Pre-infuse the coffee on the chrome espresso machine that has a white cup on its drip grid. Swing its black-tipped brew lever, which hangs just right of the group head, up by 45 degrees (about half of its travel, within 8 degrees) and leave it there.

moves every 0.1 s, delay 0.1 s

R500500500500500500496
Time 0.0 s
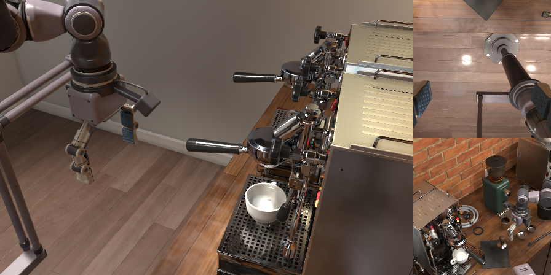C535 R461600383500600500456500410106

R502502501499500499500
R506504503498500496486
R513509506497499492500
R522515509495499487484
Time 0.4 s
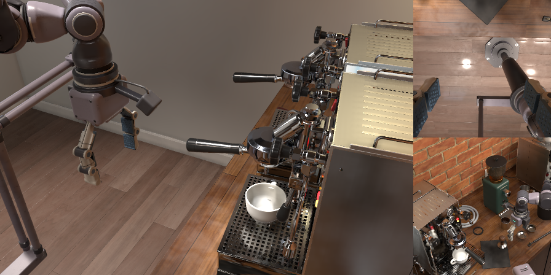C535 R463602384505600498457500410089

R526518510493499484500
R528518510492498482485
R528517509493498482500
R528516508493499483485
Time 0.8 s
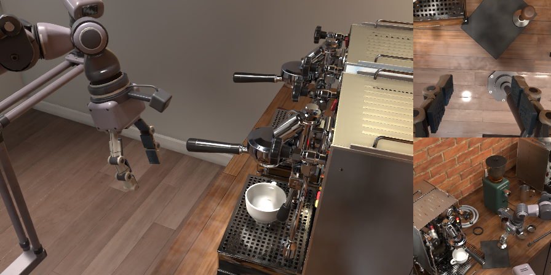C535 R476610388532594487459501409064

R529516507493499483500
R529516507493498483494
R529516506493498483500
R530515504493499483500
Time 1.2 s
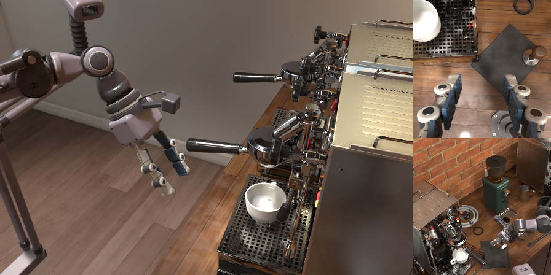C535 R487617391552583480461502408048

R531515503493499483500
R531514501493499483500
R531513500493498483500
R531512499493498483500
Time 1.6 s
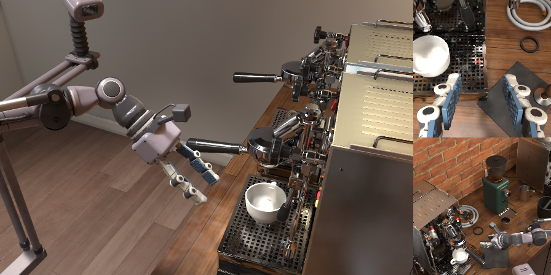C535 R503624392574562473464502407048

R531512497493499483500
R532511494493499483500
R530509493493499484500
R526507493494499486500
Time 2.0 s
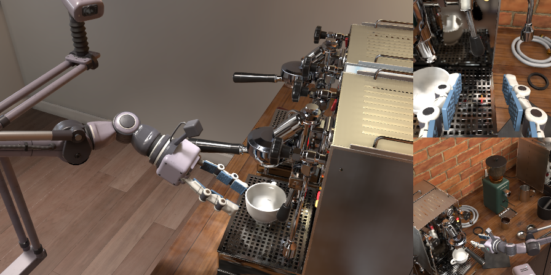C535 R516628391587538469466501406048

R519506494495499490500
R512504496497499494500
R506502498499500497500
hold
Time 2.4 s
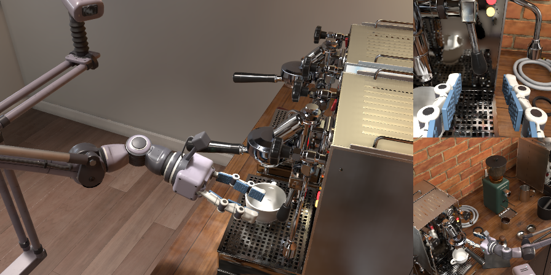C535 R522630389591526468467500406048

R501500499
R500500499500500500500
hold
R510501498
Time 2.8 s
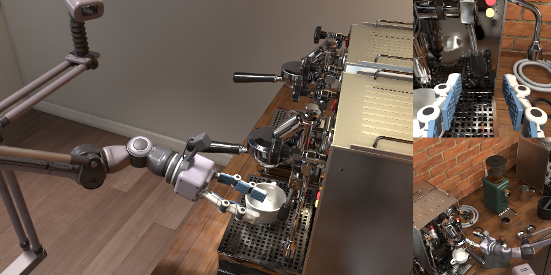C535 R523630389591526468467500406048

R525504494
R531505492
R527506492500499500467
R518505494
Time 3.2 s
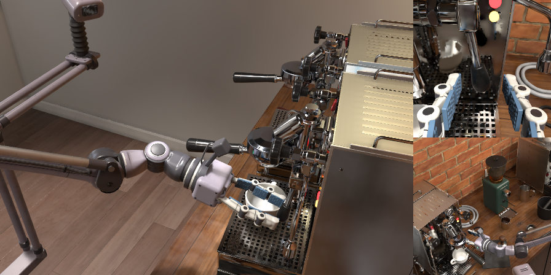C535 R533632387591526468467500406048

R508502497
hold
R501500500
hold
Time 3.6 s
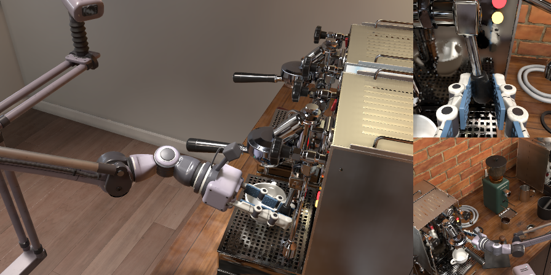C535 R536633386591526469468499405022

hold
R498499500502500502500
R495499502503500505500
R491497503504501509500
R487495505506501513500
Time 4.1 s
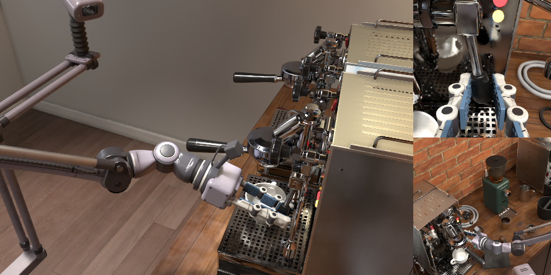C535 R535633386590532469468499405022

R485493505507500514500
R485491505507500513500
R485490505507500513500
R486488505507500513500
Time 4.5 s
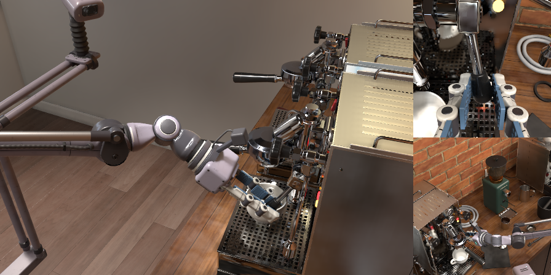C535 R529630388579554472468498405022

R488488504506501511500
R490488503505501510500
R493491502505501507500
R495493502504501504500
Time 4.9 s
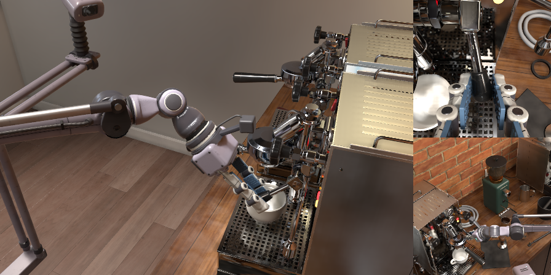C535 R525626389567570476468498405022

R497496501
hold
hold
R499499500502501498517
hold
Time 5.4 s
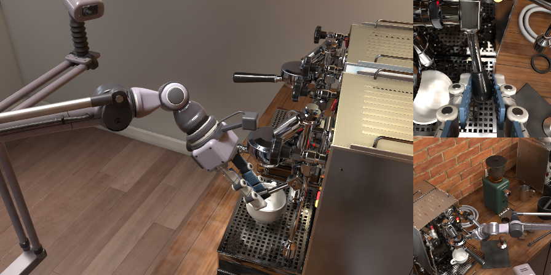C535 R525625389565573477468498405022

hold
hold
hold
hold
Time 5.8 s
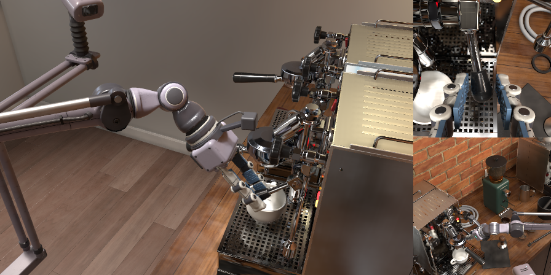C535 R524624389565572477468500405039

hold
R500500501500500500500
R498498501
R494494502
R485487503
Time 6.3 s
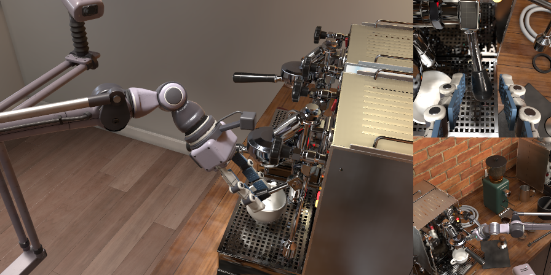C535 R524624390566572478468500405039

R475480505
R467478505
R462481504
R460486501
